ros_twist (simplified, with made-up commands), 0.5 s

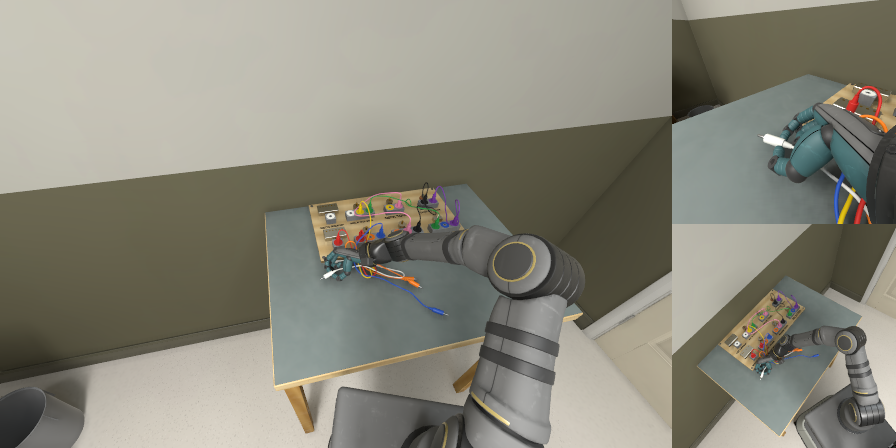R 447 250 13, -48 48 -73, 71 71 0, 3, tips 15 27 90, 17 47 92, 5 38 57. Base. Camera 20 171 655, 69 10 -71, 15 -99 0

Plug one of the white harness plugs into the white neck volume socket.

twist: {linear: {x: 0.000, y: 0.000, z: 0.002}, angular: {x: 0.00, y: 0.00, z: 0.00}}
gripper: {position: 0.000}
thumb: {thumb_x: 0.000, thumb_y: 0.000, thumb_z: 0.000}
index: {index_x: 0.000, index_y: 0.000, index_z: 0.000}
middle: {middle_x: 0.000, middle_y: 0.001, middle_z: -0.004}
cmd_vel: {linear: {x: 0.000, y: 0.000}, angular: {z: 0.000}}
